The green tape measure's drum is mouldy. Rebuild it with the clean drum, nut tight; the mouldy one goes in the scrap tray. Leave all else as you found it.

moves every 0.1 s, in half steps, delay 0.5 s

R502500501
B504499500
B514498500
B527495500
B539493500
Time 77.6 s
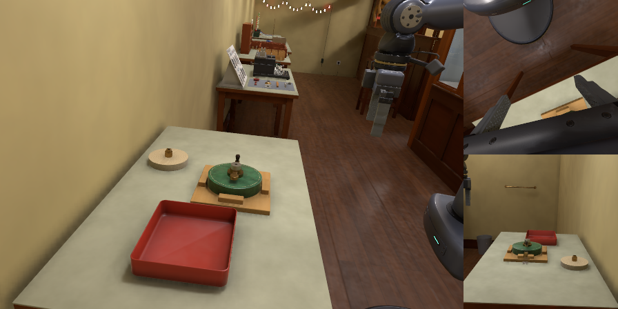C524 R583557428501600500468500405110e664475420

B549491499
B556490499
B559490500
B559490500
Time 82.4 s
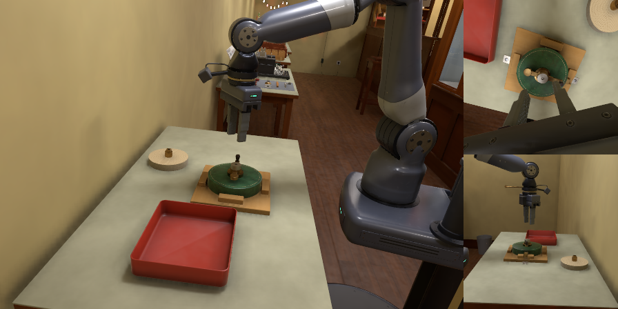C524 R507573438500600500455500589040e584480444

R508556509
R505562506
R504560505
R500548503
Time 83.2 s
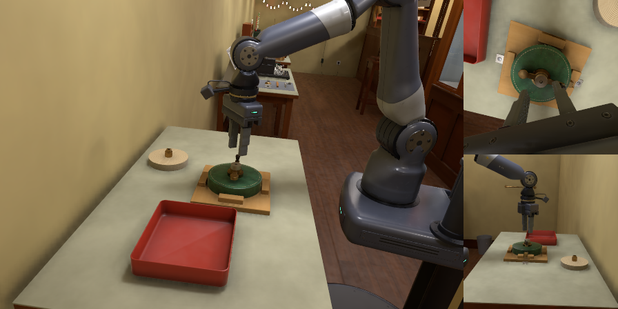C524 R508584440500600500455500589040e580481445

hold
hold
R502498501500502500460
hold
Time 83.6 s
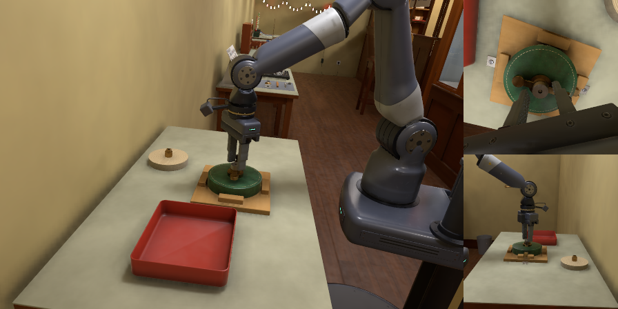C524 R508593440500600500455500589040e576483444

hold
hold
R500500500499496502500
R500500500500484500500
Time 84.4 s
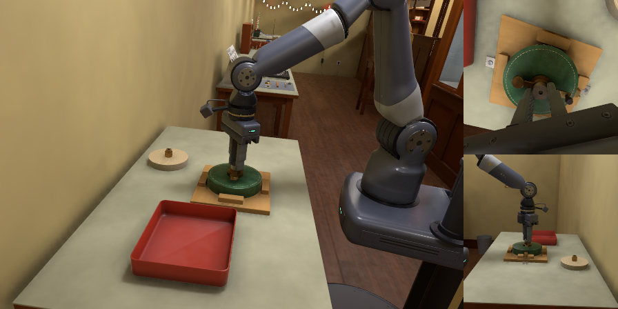C524 R508594440500600500455500589025e576484444

R502500501502396501500
R502500501502392501500
R502498501500390500500
R502498501500388500500
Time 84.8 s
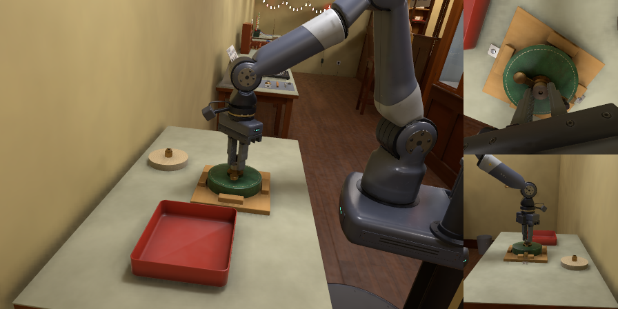C524 R508594440500600500431500572025e576484444

R502498501500390500500
R502498501500390500500
R503498500502390501500
R503498500502390501500
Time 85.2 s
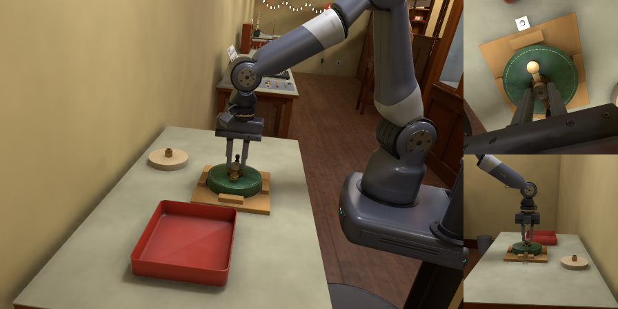C524 R508593440500600500400500504025e576484444

R502498501500390500500
R502498501500390500500
R502498501502390501500
R502498501502390501500
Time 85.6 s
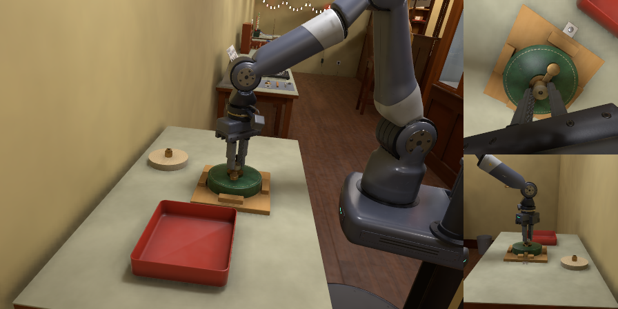C524 R508593440500600500431500428025e575484444

R503500502500390500500
R503498502502390501500
R502498504502390501500
R500500503502390501500
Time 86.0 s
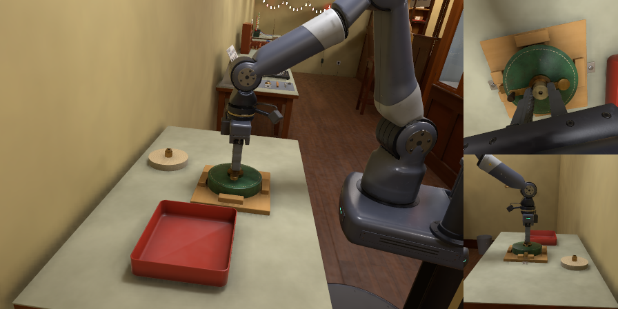C524 R508593440500600500507500400025e576484444

R500498503502390501500
R502498501502388501500
R502500501502390501500
R502500501502390501500
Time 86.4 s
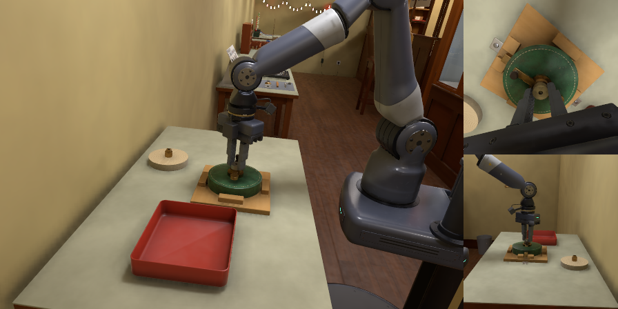C524 R508593440500600499579500439025e576483444

R500498500500390503500
R499498502500388503500
R499498502502396501500
R499498502499438502500
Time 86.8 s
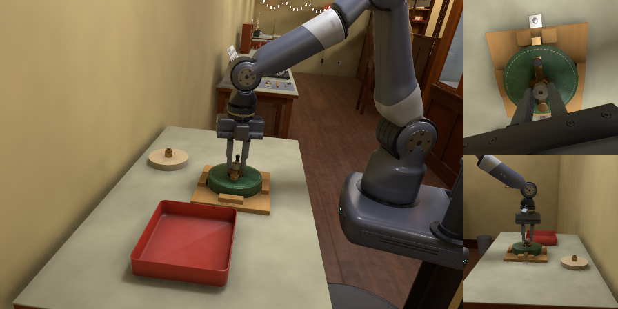C524 R508593440501600500598500518025e576484444

R500500500499478502500
hold
hold
R502500501500500500510
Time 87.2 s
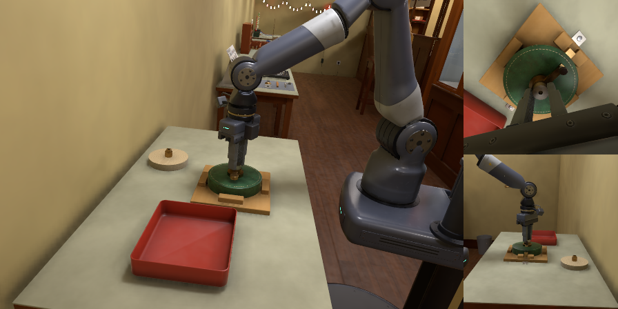C524 R509593440500600500553500585025e576484444

R502500501500500500508
hold
R502498501
R502498501499508502500
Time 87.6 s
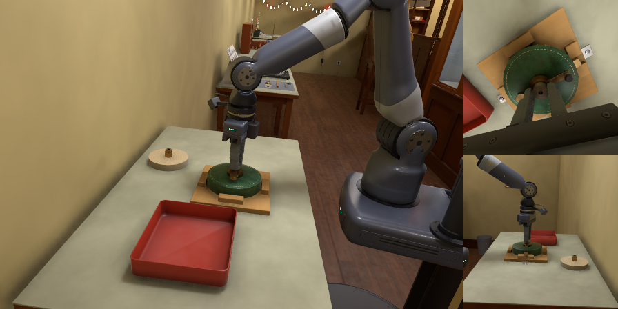C524 R508593440500600500536500593025e576484444

R502498501499548502500
R502498501500588500500
R502498501500606500500
R502500501498610499500
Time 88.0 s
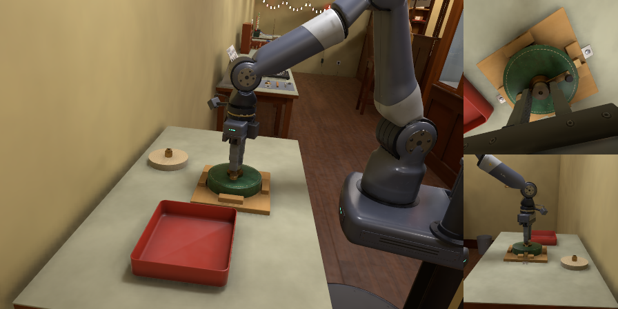C524 R508593440500600500536500593033e576484444

R502500501498612499500
R502500501500610500500
R502498501500610500500
R502498501500612500500
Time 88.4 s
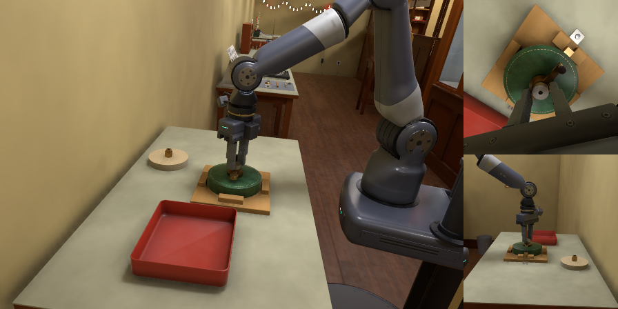C524 R508593440500600500573500568033e576483444

R502498501500610500500
R500500500497610500500
R502500501497610500500
R502498501500610500500
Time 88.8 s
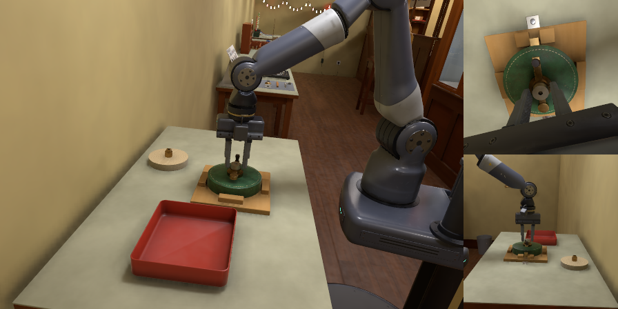C524 R508593440500600500600500492033e576484444

R502498501500610500500
R502498501500612500500
R502500501498610499500
R502500501497608500500
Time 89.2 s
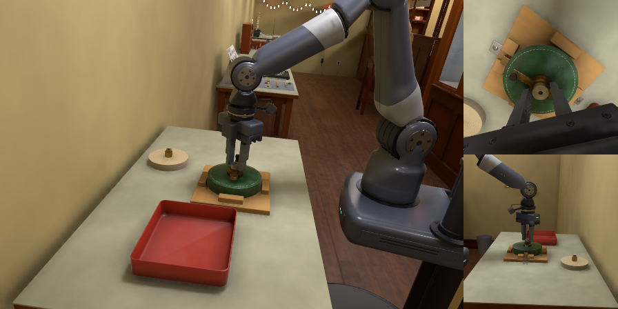C524 R508593440500600500560500420033e576484444

R502498501499610502500
R502498501500610500500
R502500501500610500500
R502500501500612500500
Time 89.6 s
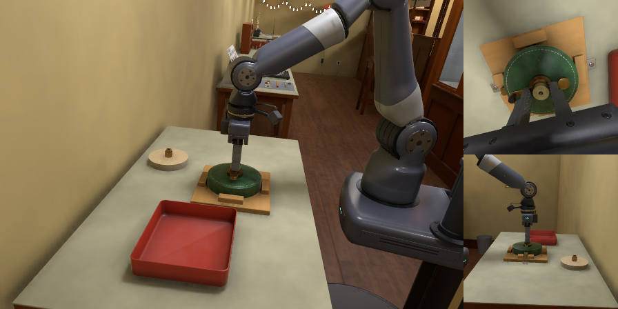C524 R508593440500600500480500402033e576483444

R502498501497610500500
R502498501497610500500
R502498501500610500500
R502498501500610500500
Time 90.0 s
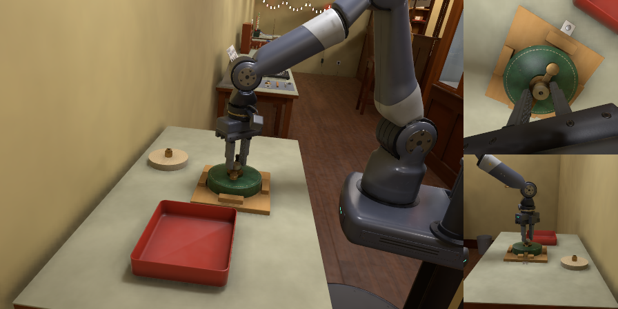C524 R508593440500600500414500448033e576483444

R502500501500610500500
R502500501500602500500
R500498500500564500500
R502498501
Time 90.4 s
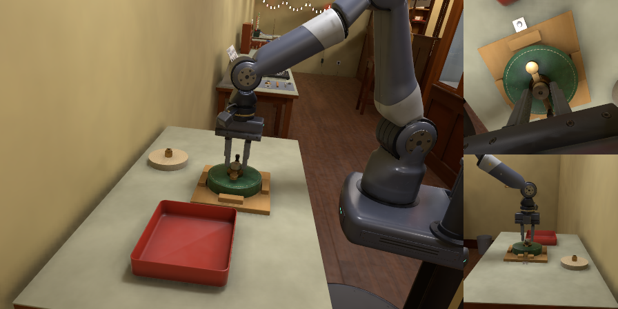C524 R508593440500600500404500529033e576483444

hold
R502500501499500502500
hold
R502498501
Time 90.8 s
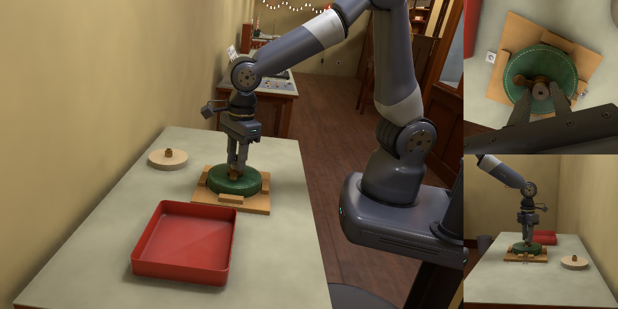C524 R508593440500600500452500587033e576484444

R502498501500500500467
hold
hold
hold
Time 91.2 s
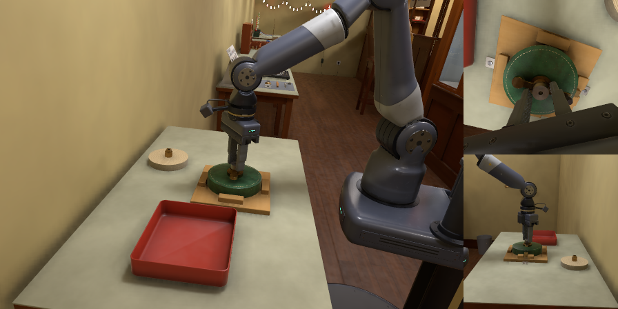C524 R508593440500600500455500590033e576483444

R502498501500492500500
R502498501500454500500
R502498501500412500500
R502498501500394500500
R502498501502390501500
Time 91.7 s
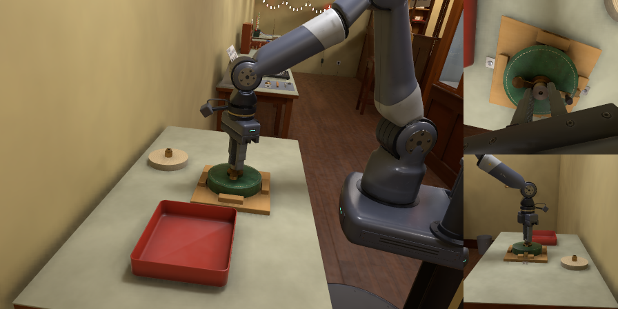C524 R508593440500600500455500590025e576483444

R502498501502390501500
R502498501502390501500
R502498501502388501500
R502498501502388501500
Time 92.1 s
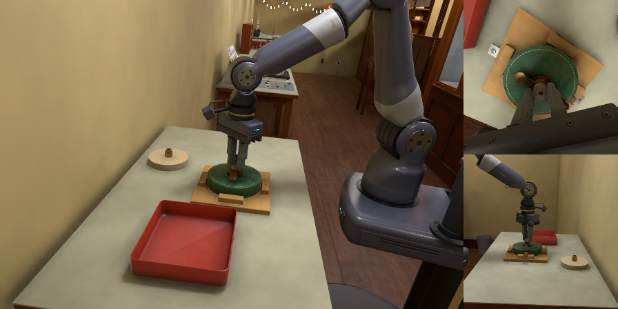C524 R508593440500600500428500569024e576483444

R502498501502388501500
R502498501500390500500
R502498501500390500500
R502498501502390501500
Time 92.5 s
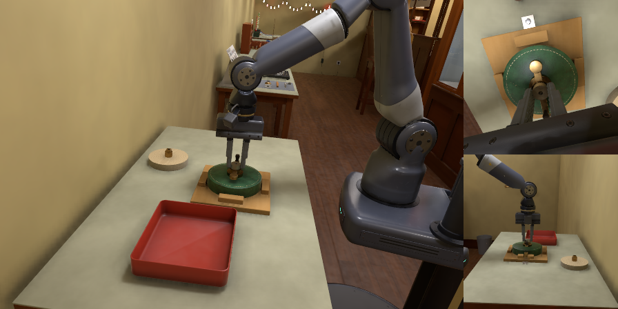C524 R508593440500600500400500493024e576483444

R502498501502390501500
R502498501500390500500
R502498501500390500500
R502498501502390501500
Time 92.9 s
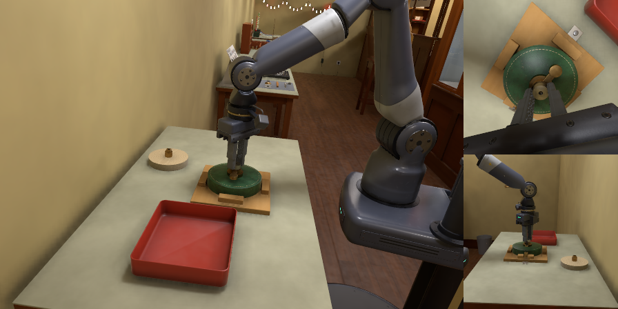C524 R508593440500600500439500421024e576484444

R502498501502390501500
R502498501502388501500
R502498501502390501500
R502498501502390501500
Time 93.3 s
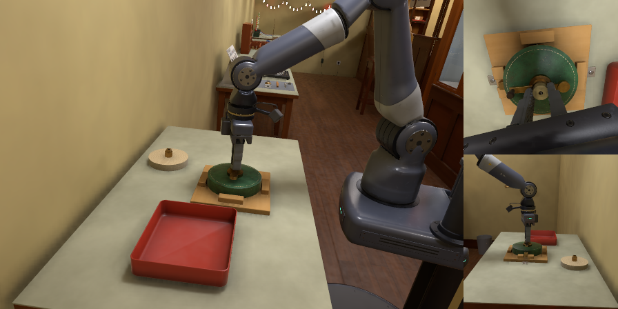C524 R508593440500600500518500402024e576483444

R502498501502390501500
R502498501502390501500
R502498501502390501500
R502498501502390501500
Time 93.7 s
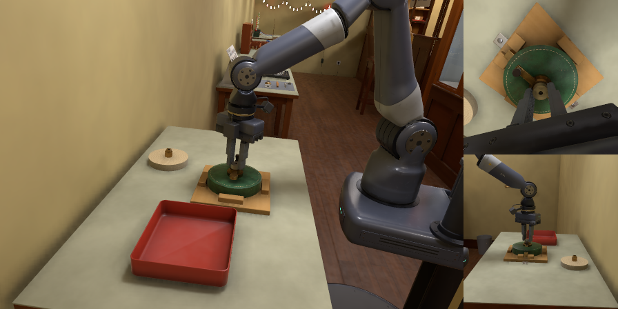C524 R508593440500600499585500448024e576483444

R502498501500390503500
R502498501499398502500
R502498501500436500500
R502500501500478500500
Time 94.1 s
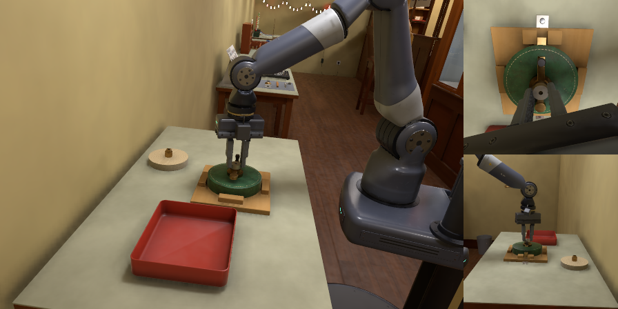C524 R508593440500600500596500528024e576484444

hold
hold
R502500501500500500510
R502500501500500500509
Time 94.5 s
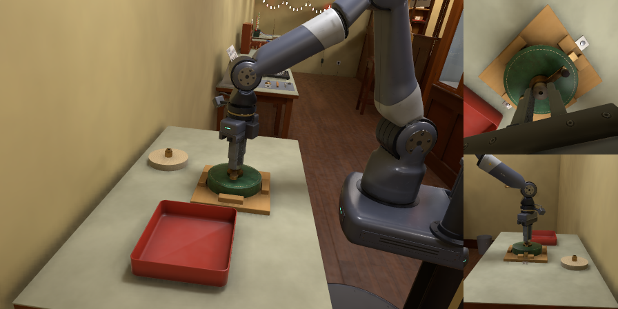C524 R508593440500600500546500589024e576483444

hold
R502498501
R502498501499508502500
R502498501499546502500
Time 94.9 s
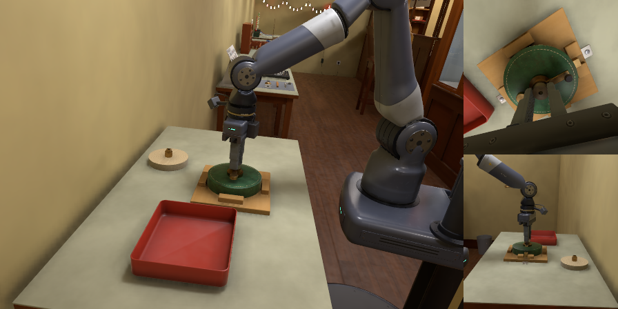C524 R508593440500600500537500593024e576484444

R502498501500588500500
R502498501500606500500
R502500501498610499500
R502500501498610499500
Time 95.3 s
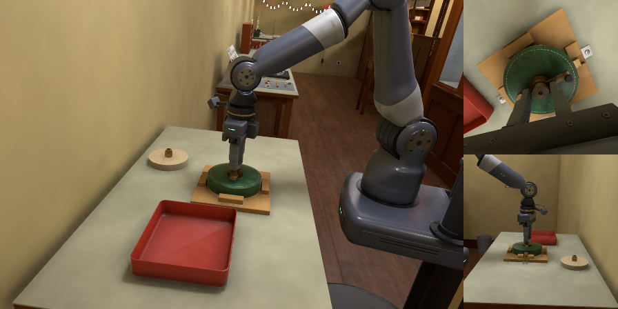C524 R508593440500600500537500593033e576484444

R502498501500610500500
R502498501500612500500
R502498501500610500500
R502500501500610500500
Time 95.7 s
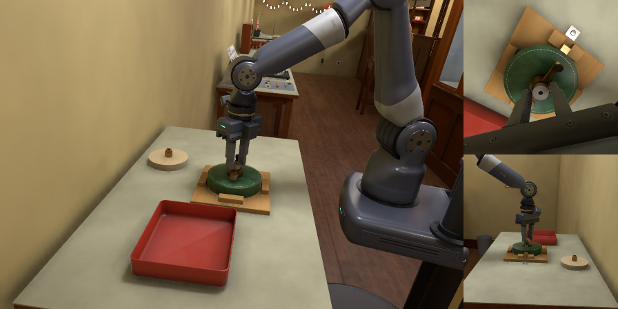C524 R508593440500600500580500560033e576483444

R502500501497610500500
R502500501497608500500
R502498501500610500500
R502498501500610500500
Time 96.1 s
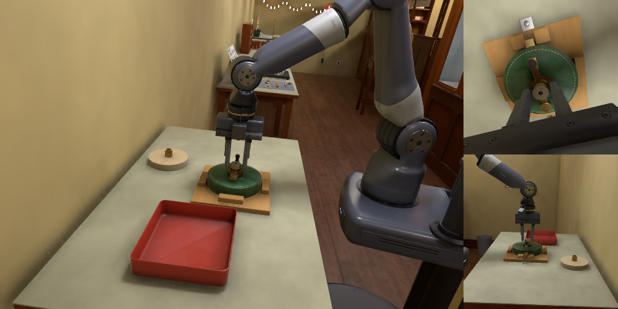C524 R508593440500600500598500480033e576483444

R502498501498610499500
R502498501498610499500
R502500501500610500500
R502500501500608500500
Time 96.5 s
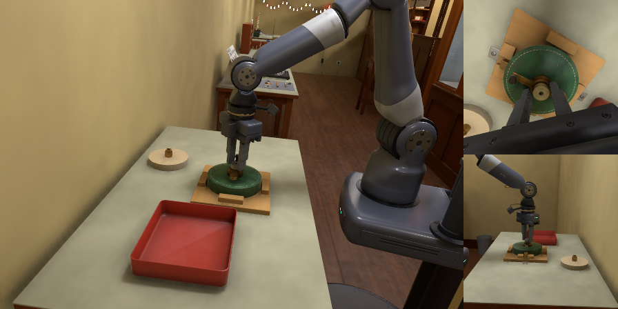C524 R508593440500600500551500414033e576483445

R502498501499610502500
R502498501499612502500
R502498501500610500500
R502500501498610499500
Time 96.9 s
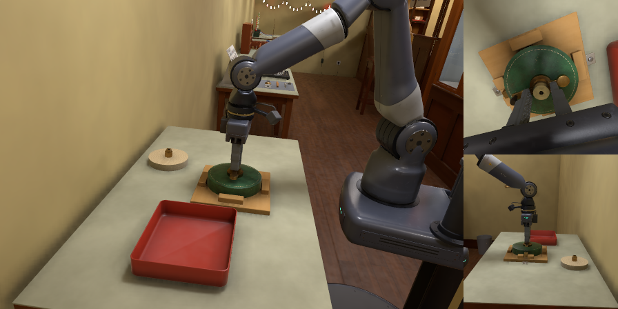C524 R508593440500600500470500405033e576484444

R500500500497610500500
R502498501500610500500
R502498501500612500500
R502498501500610500500
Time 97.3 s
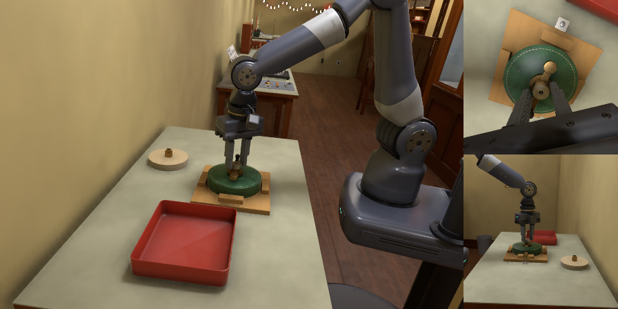C524 R508593440500600500409500458033e576483444

R502498501500602500500
R502500501500564500500
hold
hold
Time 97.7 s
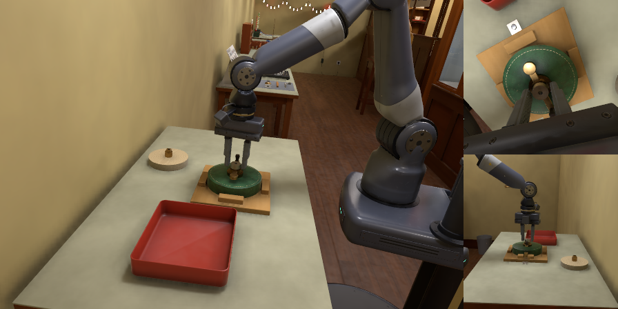C524 R508593440500600500408500539033e576484444

R502498501499500502500
hold
hold
R502498501500500500467
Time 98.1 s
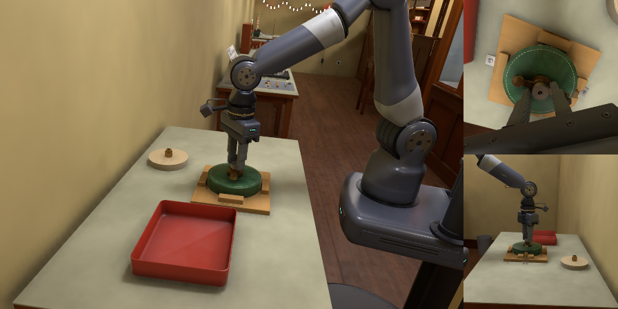C524 R508593440500600500454500589033e576484444

hold
hold
R500500500
R500500500500492500500
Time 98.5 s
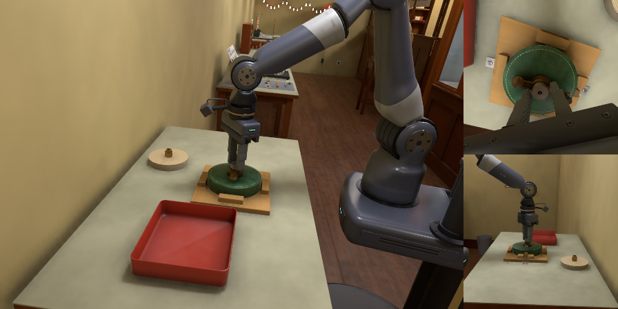C524 R508593440500600500456500590033e576483445

R500500500500452500500
R502500501502412501500
R502500501502394501500
R502500501500390500500
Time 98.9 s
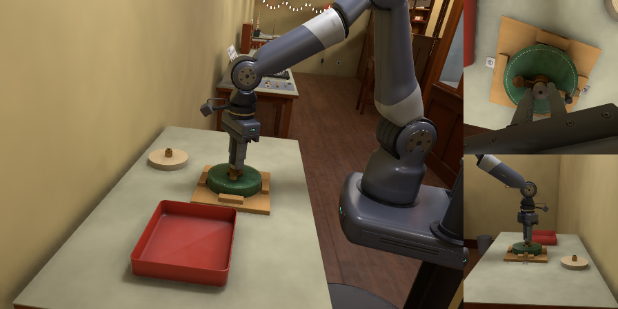C524 R508593440500600500456500590024e576483445

R502500501500390500500
R502500501502390501500
R502500501502390501500
R503500500500390500500
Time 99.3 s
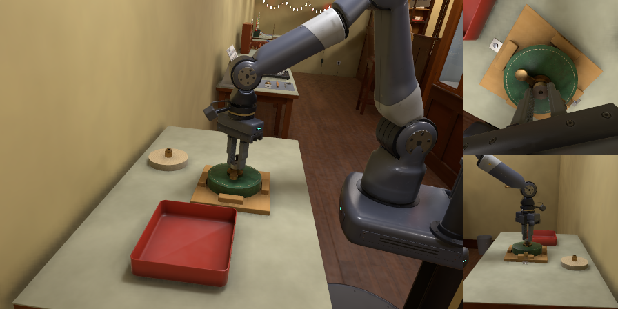C524 R508593440500600500421500561024e576483444

R503500500500390500500
R503500500500390500500
R503500500500390500500
R502500501500390500500
